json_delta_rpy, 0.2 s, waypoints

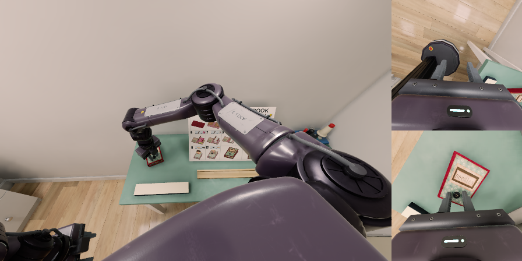R 515 8 844, -1 1 -100, 43 -90 -1, 26. L 252 283 919, 0 0 -100, 98 -19 0, 50. Base. Head -29 52. Camera 121 -34 1483, 54 -30 -79, -48 -88 0

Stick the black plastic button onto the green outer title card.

{"right": {"position": {"x": 0.0, "y": -0.2, "z": -0.1}, "grip": 0.28}, "left": {"position": {"x": 0.1, "y": -0.1, "z": 0.0}}, "base": {"forward": 0.0, "left": -0.1, "turn_left": 0.0}, "head": {"pan": 0.1, "tilt": 0.0}}
